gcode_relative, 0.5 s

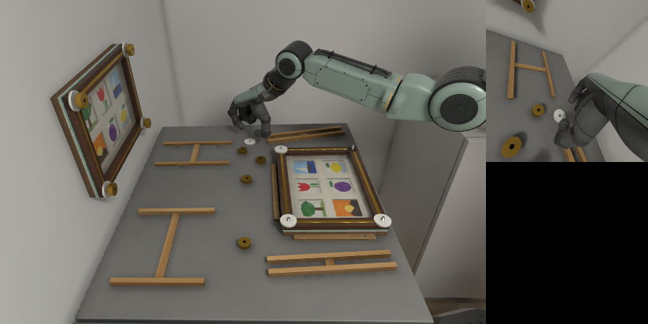R 815 213 811, 1 1 -100, 99 12 1, 26, tips 22 25 128, 22 88 130, 8 52 90, -13 49 80. Base. Camera 186 765 1306, 63 -52 -58, -66 -75 -4

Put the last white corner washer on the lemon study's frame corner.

G91 G1 X0.6 Y0.3 Z-32.7
